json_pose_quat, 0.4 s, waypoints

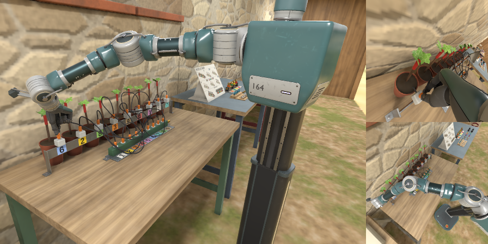R 445 -668 169, 4 -4 -100, -70 -72 0, 0, tips 16 39 126, 17 54 126, 6 44 67, -10 42 59, -22 40 54. Base. Camera 688 250 558, -68 -64 -37, -70 71 6
{"arm": {"position": [0.445, -0.668, 0.169], "rotation": [0.013, 0.926, -0.377, 0.027], "gripper": 0.000, "thumb": [0.016, 0.039, 0.126], "index": [0.017, 0.054, 0.126], "middle": [0.006, 0.044, 0.067], "ring": [-0.010, 0.042, 0.059], "little": [-0.022, 0.040, 0.054]}, "base": [0.000, 0.000, 0.000]}

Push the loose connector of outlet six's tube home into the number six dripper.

{"arm": {"position": [0.442, -0.668, 0.153], "rotation": [0.012, 0.926, -0.376, 0.022], "thumb": [0.016, 0.051, 0.122], "index": [0.018, 0.043, 0.123], "middle": [0.006, 0.044, 0.066], "little": [-0.021, 0.040, 0.054]}}
